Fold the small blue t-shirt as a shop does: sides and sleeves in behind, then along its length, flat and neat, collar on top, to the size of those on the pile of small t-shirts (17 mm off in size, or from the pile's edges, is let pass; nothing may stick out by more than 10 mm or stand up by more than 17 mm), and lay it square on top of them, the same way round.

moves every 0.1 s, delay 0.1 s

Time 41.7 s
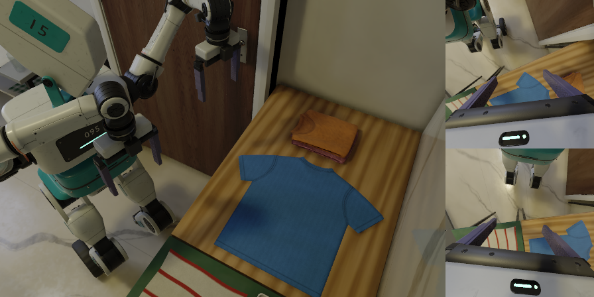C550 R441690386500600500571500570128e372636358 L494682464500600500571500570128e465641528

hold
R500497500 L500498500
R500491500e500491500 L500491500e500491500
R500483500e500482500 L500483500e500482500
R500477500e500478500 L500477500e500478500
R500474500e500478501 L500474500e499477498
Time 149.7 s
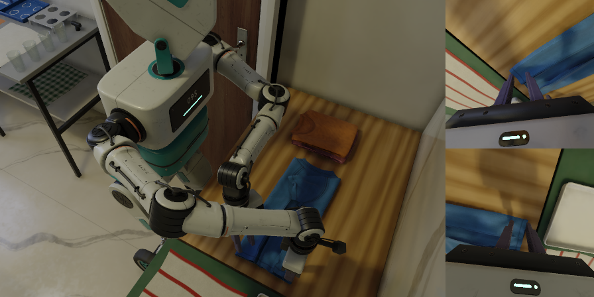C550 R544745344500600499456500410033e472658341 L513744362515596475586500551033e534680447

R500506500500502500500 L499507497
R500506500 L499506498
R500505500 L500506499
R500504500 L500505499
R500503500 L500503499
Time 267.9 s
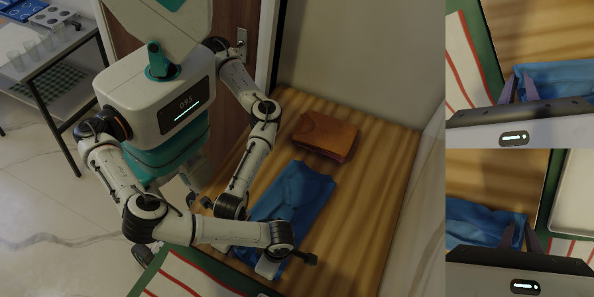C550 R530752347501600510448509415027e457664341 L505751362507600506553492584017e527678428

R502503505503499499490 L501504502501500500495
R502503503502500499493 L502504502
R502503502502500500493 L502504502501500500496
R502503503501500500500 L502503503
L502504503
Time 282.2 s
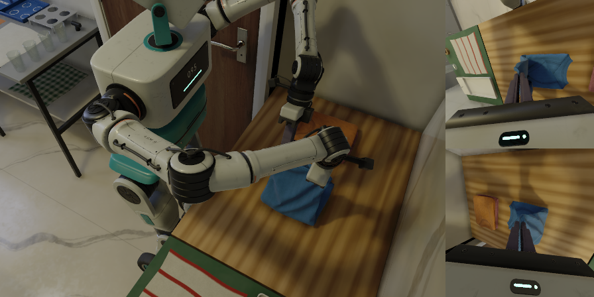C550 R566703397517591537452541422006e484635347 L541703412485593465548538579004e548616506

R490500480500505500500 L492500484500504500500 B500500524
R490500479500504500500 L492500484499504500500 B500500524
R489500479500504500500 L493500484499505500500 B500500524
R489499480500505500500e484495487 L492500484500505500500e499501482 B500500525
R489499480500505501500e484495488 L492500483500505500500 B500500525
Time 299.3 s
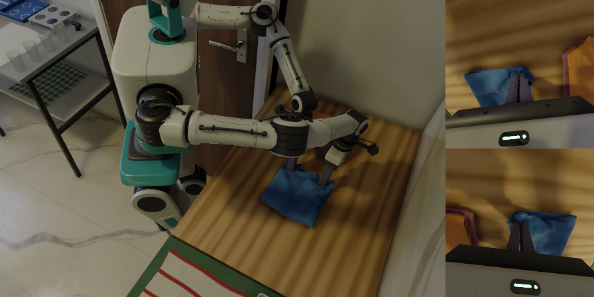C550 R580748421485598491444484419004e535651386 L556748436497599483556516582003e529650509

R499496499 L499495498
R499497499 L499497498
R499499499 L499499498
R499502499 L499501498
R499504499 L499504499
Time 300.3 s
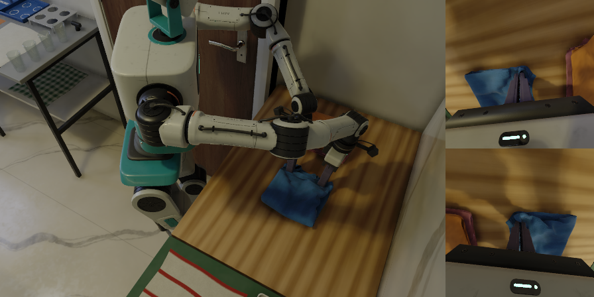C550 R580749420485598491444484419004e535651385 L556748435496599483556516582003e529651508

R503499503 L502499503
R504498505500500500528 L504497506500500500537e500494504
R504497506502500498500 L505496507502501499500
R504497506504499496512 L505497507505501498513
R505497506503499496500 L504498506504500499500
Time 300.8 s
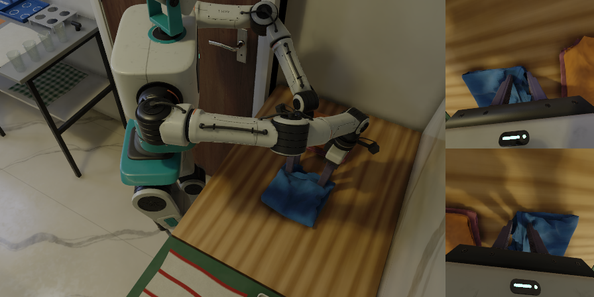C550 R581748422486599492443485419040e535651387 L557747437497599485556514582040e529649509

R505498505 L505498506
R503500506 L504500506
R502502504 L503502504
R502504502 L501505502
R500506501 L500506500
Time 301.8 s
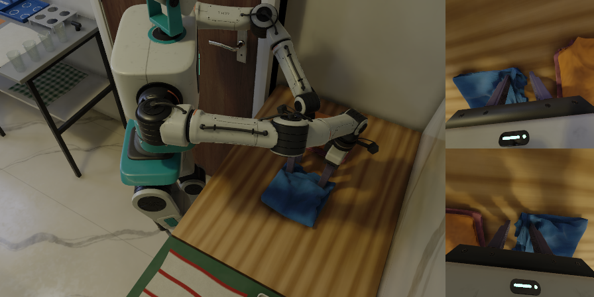C550 R583750425489599494444489418052e535653388 L559750440498599488556511582054e529651508

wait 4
R500501500 L500502500
R500502500 L500504500
L500504499
R500502500 L500504499
L500505500
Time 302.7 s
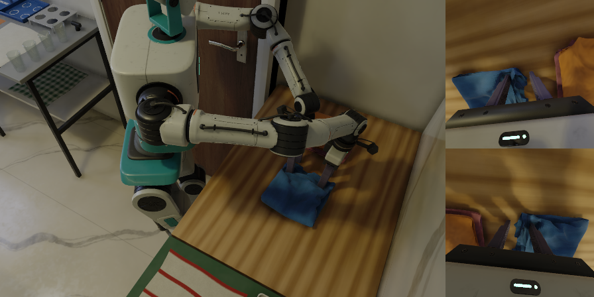C550 R583751425490599494444489418052e535653388 L559751440498599488556511582054e529651508

R500502500
R500503500
hold
L500504499
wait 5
R500503499500500501496 L500505500500500500494
hold
R500503500500500501490 L500504499501501499489
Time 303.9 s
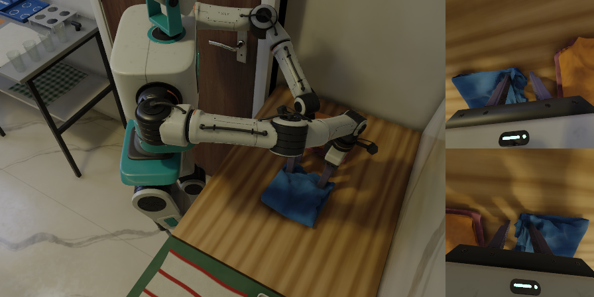C550 R583751425490599494444489418052e535654388 L559751440498599488556511582054e529652508

R499503499
R499503498499501501489 L499504498499500500483
R498503497 L499504499
R498503497499500501493 L498504499500500501492
R497503496498500501500 L498504498499500501500
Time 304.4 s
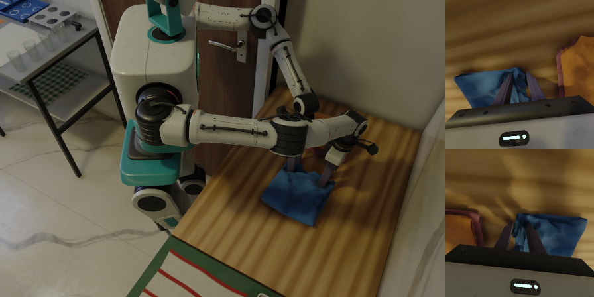C550 R583751424489599493443488419036e535654389 L559751439498599487556512582037e529651508

R498503496498500501494 L498504498499500501494
R498503496498500502500 L497504498499500501500
R498503496498500502493 L497504497499500502492
R498503496498500502500 L497504497498501502500
R498503497497500502494 L498504498498501502494
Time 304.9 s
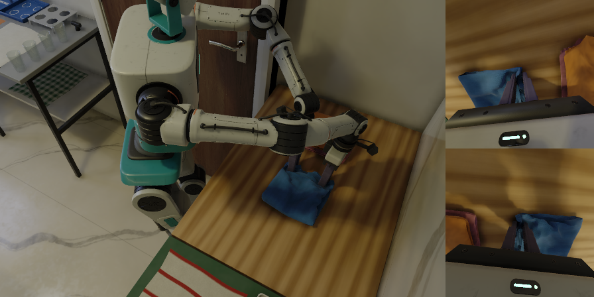C550 R582751423486599490444484419017e535654390 L558751438496599484556516582017e530653509

R497503496496500502500 L497504497497500503500
R497504496496500503495 L497504497496500503495
R498503496496500503500 L496503496496500503500
R498503497496500503500 L496504496497500503500
R498503496 L497503497498500502500
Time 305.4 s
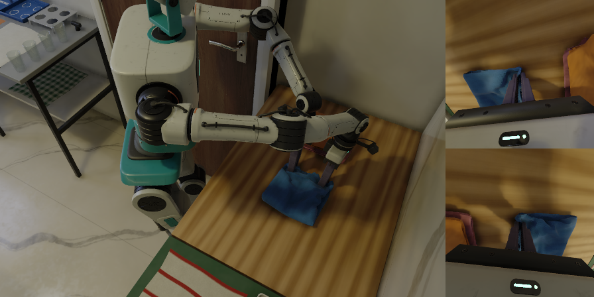C550 R581751421482597484445476420007e536656394 L557751437492597478555523580009e530655512

R498503497 L497503497
R498503497 L497503497
hold
L498503498
L498504498
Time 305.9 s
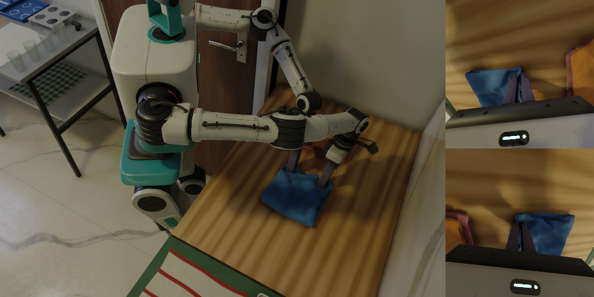C550 R580751421480596482445474421007e536656395 L556751436490597476555525580009e530656512

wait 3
R500501498 L498502499
R500499498 L498500499
R500495498501500499500 L498496499501501500500
R499491499 L498492498
R499489499501500499500 L498489498501500499500
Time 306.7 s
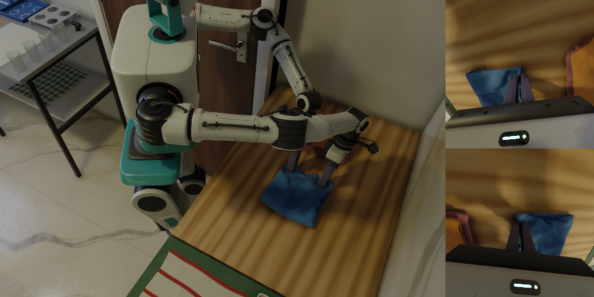C550 R580749420481597483445475420006e536655394 L556749436490597477555525579008e530655512

R499487499501500499500 L499488499502500499500
R500485498502499499500 L499486498502500499500
R499485498502500499500 L499485497502500499500
R498484498502500499500 L499484498502500499500
R498483497502500498500 L498483498502500499500
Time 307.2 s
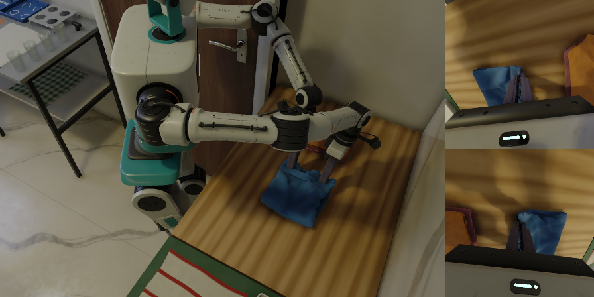C550 R579742419483598485445479420006e535648388 L555742435492598480556521580007e530650511

R498482497502500498500 L498482497502500499500
R498481497502500499500 L498482497502500499500e498484494
R498482497502500499500 L498482497502500499500e497483495
R498483497503500499500 L498483497502500499500e498488494
R498486497 L498486497502500499500
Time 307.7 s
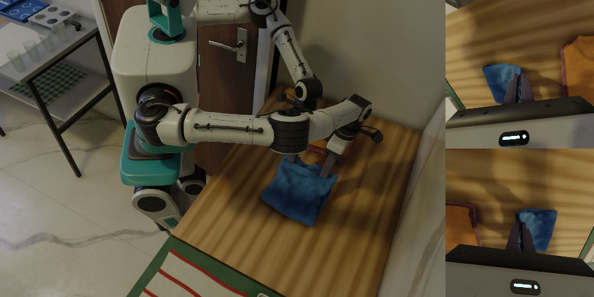C550 R578732418487599489444484419006e533641380 L554732433495598484556517581007e529642509

R498490498501500500500 L499490498502500499500
L499495499
R500499500
hold
hold
hold
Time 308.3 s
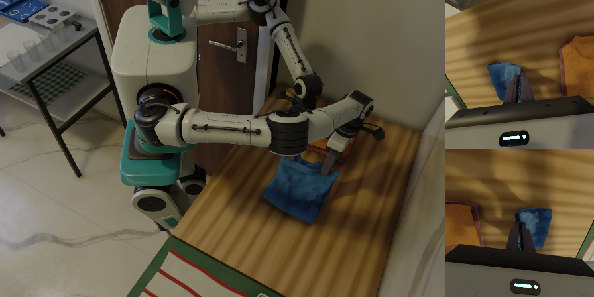C550 R578728417487599491444485418006e531638377 L554728432496599486556514581007e528639507

R500498499 L500498500
R500496499501500499500 L500495500
R501493500 L501492500
R501490500502500499500 L501490500500499499500
R500487500502499498500 L501488500
R500486499502499498500 L500486500501500499500
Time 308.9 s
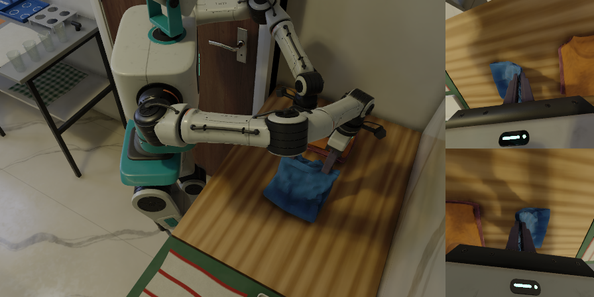C550 R578725417488599493444488418006e530637375 L554725432496599486556514582007e528637508

R500486499502500499500 L500486500
R500485500502500499500 L501485500501500500500
R500485500503500499500 L501485501501499500500
R501485500503500499500 L501485500501499499500
R501486501502499498500 L501485500
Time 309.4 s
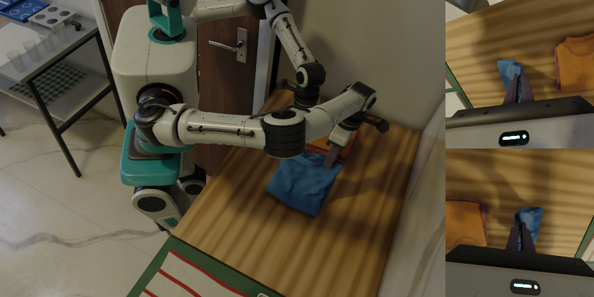C550 R578717417492600497444493417006e528633371 L554717432497599487555512582007e527633508

R501486501502499498500 L501485501e497489499
R501485501502500499500 L501486502501500500500
R501485501502500499500 L501486501501500499500
R501486501503500498500 L501486501501500499500
R501486501503500498500 L502485502
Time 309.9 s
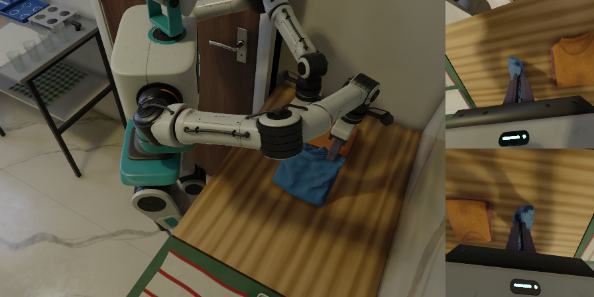C550 R578709417495600501445498417006e526629368 L555709433499599488555510583007e525628508

R501486501502500499500 L501485502
R502486502502500499500 L502486502501500499500
R502486502502500498500 L502486502
R501486502502500498500 L501487502501500500500
R501488502502500499500 L502489502
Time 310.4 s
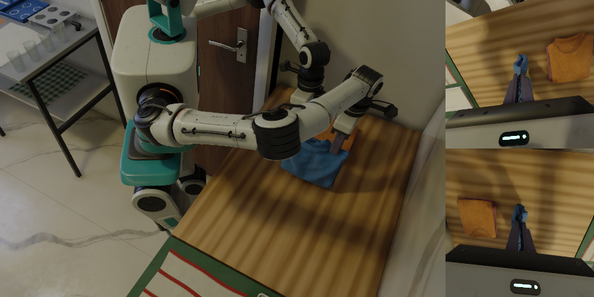C550 R579701418498600506445504417006e523627366 L556701434500599490555508583007e524625508

R502491502502500500500 L502491502501500500500
R502494501 L501493501
R501495501501500499500e498495500 L500495500
hold
L500499501
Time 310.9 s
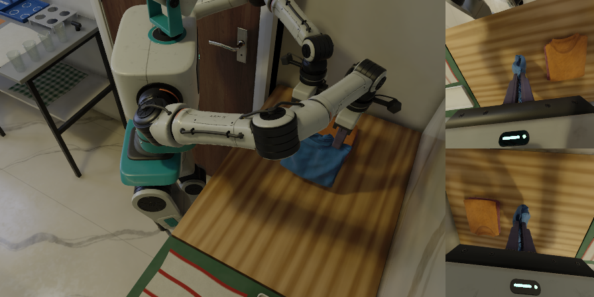C550 R580696419500600509445507417006e522625365 L556696434500600491555508583007e524623508

hold
hold
hold
hold
hold
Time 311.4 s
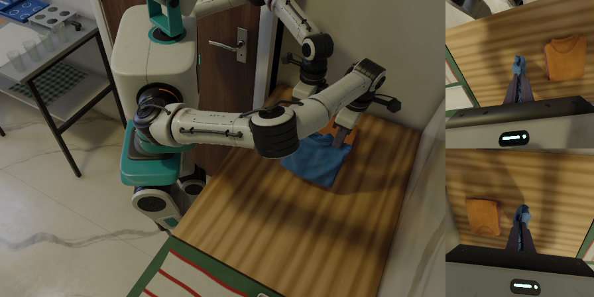C550 R580696419500600509445507417006e522624365 L556696435500600491555508583007e524623508

hold
hold
hold
hold
hold
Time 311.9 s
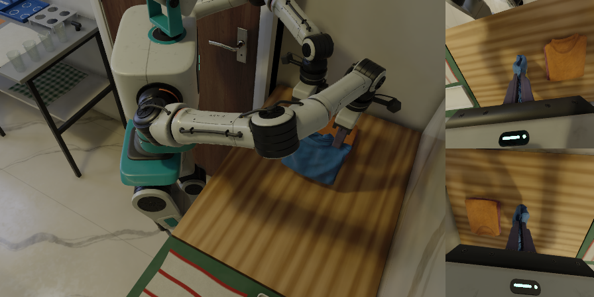C550 R580696419500600509445507417006e522625365 L556696435500600491555508583007e524623508

hold
L500500500500500499500
hold
hold
hold
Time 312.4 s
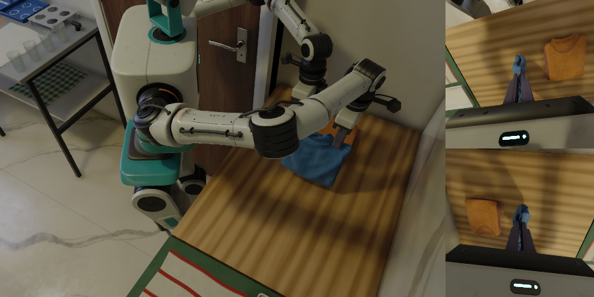C550 R580696419500600509445507417006e522625365 L556696435501600491555507583007e523623508

hold
hold
hold
hold
hold
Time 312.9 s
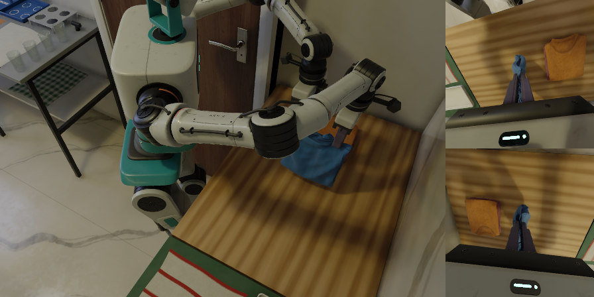C550 R580696419500600509445507417006e522625365 L556696435501600491555507583007e523623508

hold
hold
hold
hold
Le497494497
Le493486494
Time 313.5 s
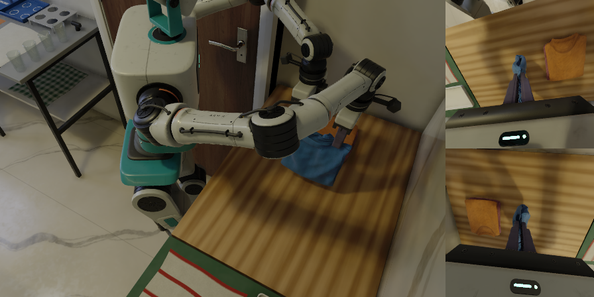C550 R580696419500600509445507417006e522625365 L556696435501600491555507583007e523623508

Le490482491
Le488480490
Le488482489
Le489485489
hold
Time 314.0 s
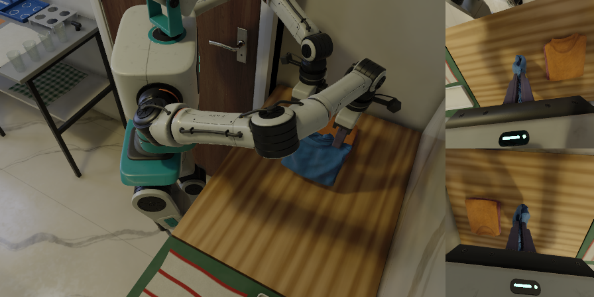C550 R580696419500600509445507417006e522625365 L556696435501600491555507583007e518614504

hold
R500500500
hold
L500500500
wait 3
R500499500 L500499500
R500498500500501500500 L501498501501500500500
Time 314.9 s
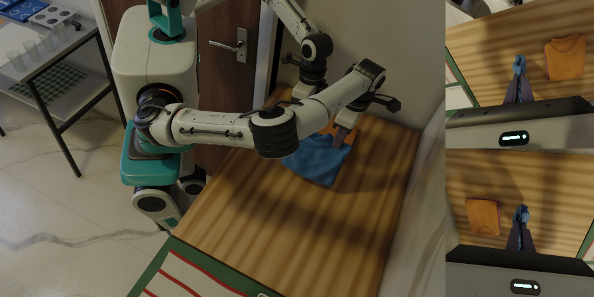C550 R580696419500600509445507417006e522625365 L556696435501600491555507583007e516612502

R501497501 L502498502502501500500
R502497501501502500500 L503498502502502499500e504505501
R502497501501503500500 L504497503501503499500e505506504
R502497501501504499500 L505496504502504499500e502504503
R503496502501504499500 L505496505502504499500e502503501
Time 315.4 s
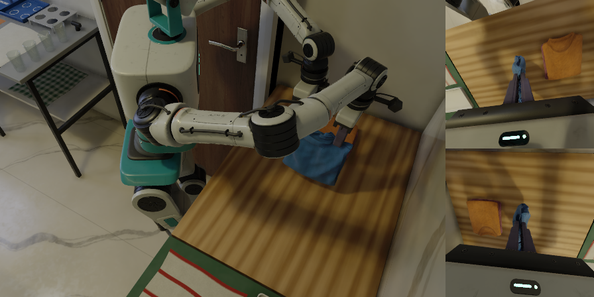C550 R580695419500600510443508418006e522624365 L557695435501600493557505582007e518613503

R504495502502505499500 L505496506502505499500e503503502
R504495502502506499500 L508496507503506498500e502503501
R505495502502507499500 L510495508504507497500e500501499
R505495503502508499500 L510495508504507497500e499500498
R506495504502508499500 L511495509504508498500e499500498
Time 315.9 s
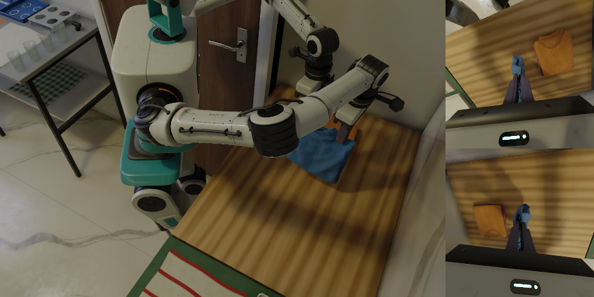C550 R582693420503599512435511425006e522623365 L561693439504600497565500576007e519615503

R506496504502508499500 L512495510504509498500
R506496504503509499500 L512496510504509497500
R506497505503510498500 L513497510504509497500
R506496505502510498500 L514497511504510497500
R507497505502510499500 L514497511504510497500
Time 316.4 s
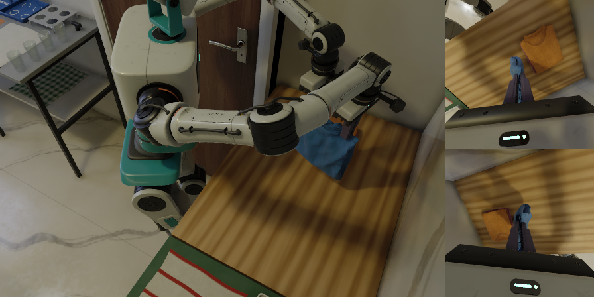C550 R586690423508598516423516438006e521622365 L568690444509599504577490563007e519615502

R507497505503510499500 L515497512504510496500
R507497506503510499500 L516497511504510496500
R507497506503510499500 L516497511504510497500
R507498506503511499500 L517498511504511497500
R507498507503511499500 L517498511504511497500e500500501
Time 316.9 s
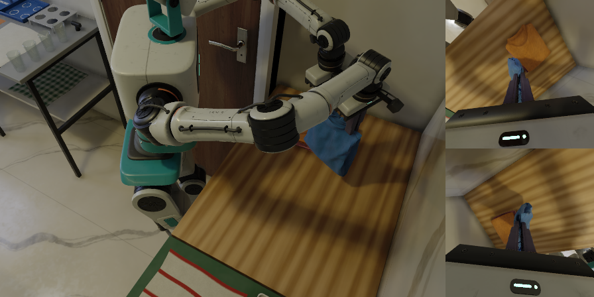C550 R590688425513597519413520455006e522622366 L577689450516598509587481545007e520616503

R507498507502511499500 L517499511504511496500e499499502
R507498507502511500500 L517498511504512496500e501500503
R507499507503511500500 L518498511504512497500e501502505
R507500508503511499500 L518499511503511497500e502502505
R507500508503511499500 L518500510503511496500
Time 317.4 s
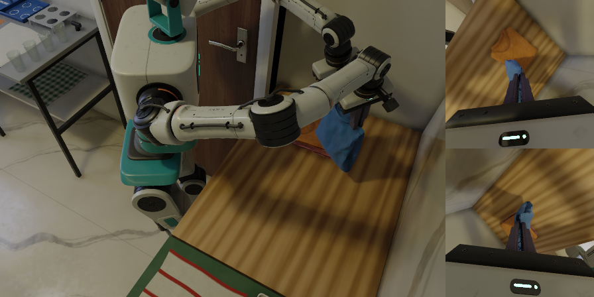C550 R594687429518596520406523476006e522621369 L586688457525596512594473523007e520617505

R507499508503511500500 L518500510503512496500
R508500508502511500500 L518500510503512497500
R508501509502512500500 L518501509503512497500
R507501509503512500500 L519500509503511496500
R507500509503511500500 L519500509503511496500
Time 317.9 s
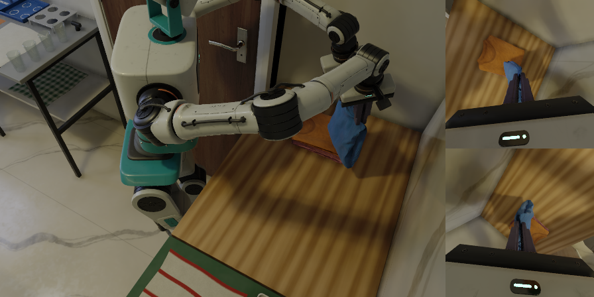C550 R597688433523595520403524496006e524620373 L595688462532594511595468502007e522619508

R507501509502511500500 L518501509502512497500
R508501509502511500500 L518501509502512497500
R508501509503510501500 L518501508502511497500e503504505
R507501509503510501500 L518502507502511497500e503504504
R507502509502511500500 L518502507501511498500e503506505
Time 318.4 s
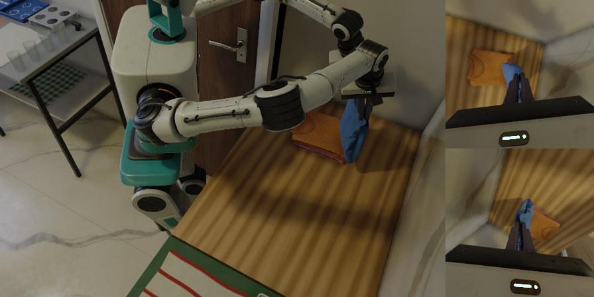C550 R602688439527594520405523520006e526620379 L607688467540591507590462478007e524622512

R507502510502511500500 L517501507501511498500
R507502509502509501500 L516501507501510497500
R507502508502509501500 L515502505501510497500
R506502507502508501500 L514502504501509498500
R505502507501507501500 L512502504500508499500
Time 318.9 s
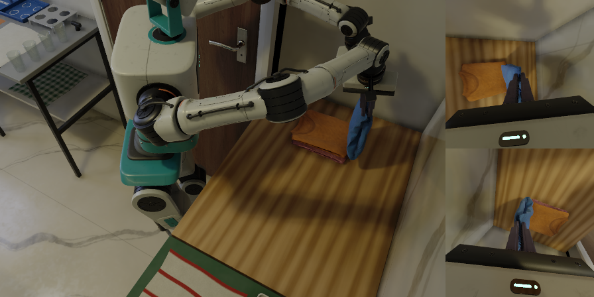C550 R606689444529594518410520539006e528621385 L616689470545590500582459459007e525626515

R505501506501506501500 L511501503500507498500
R504501506501505500500 L509502503500505498500
R503501504501504500500 L507502503500504499500
R503502503501504501500 L507501502500504499500
R503501503 L505501501500503499500
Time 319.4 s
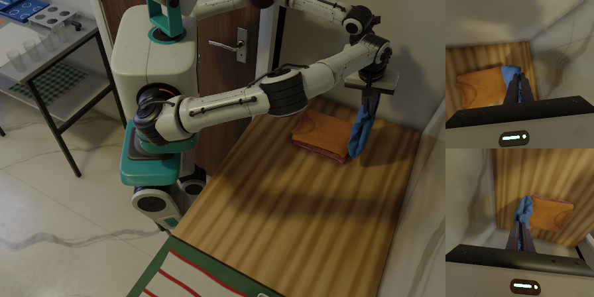C550 R608690447529594517414518549006e529622390 L621691472546589495575458450007e527630516

R502501502500502500500 L503501500500502500500
L502499501
L501499500500501500500
R500499500
L500500500
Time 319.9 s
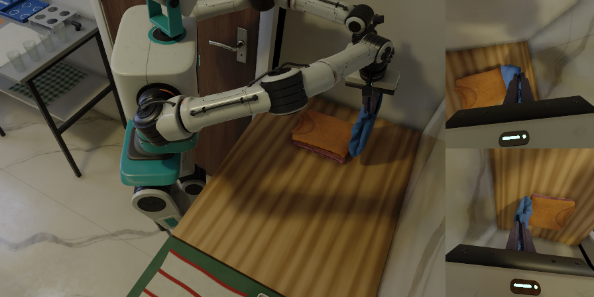C550 R609691448529594516416517552006e529623392 L623691473546588493573458447007e527631516

hold
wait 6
R499500501 L499500500501500500500
R498501501501501501500
R497502501 L497502499501500501500
R496503500 L496503500501500502500
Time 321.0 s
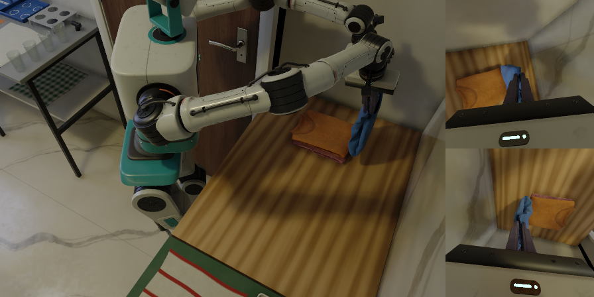C550 R609691448529594516416517552006e529622392 L623691473546589493573458447007e527631515

R495503500 L495504501501499502500
R495504501 L495504501501499502500
R495505501501500501500 L495505502501500502500
R496506501 L495506501501500502500
R496506501 L496506501501499502500
